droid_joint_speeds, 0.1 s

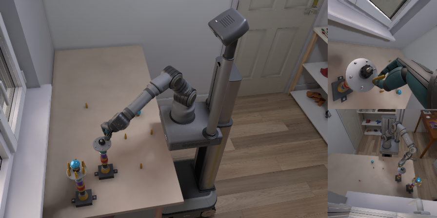R joints -43 28 -9 84 -34 75 105, 490 185 281, 0 0 -100, 51 -86 0, 1, tips 13 29 104, 14 49 105, 6 37 56. Torso joints 573. Base. Camera 467 1190 1453, -17 -69 -70, -98 19 5

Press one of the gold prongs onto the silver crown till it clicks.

[0.00, 0.04, 0.00, 0.05, -0.01, -0.07, 0.05, 1.00, 0.020, 0.110, -0.060, 0.020, -0.100, -0.070, 0.000, 0.010, -0.003, 0.000, 0.000, 0.000, 0.00]
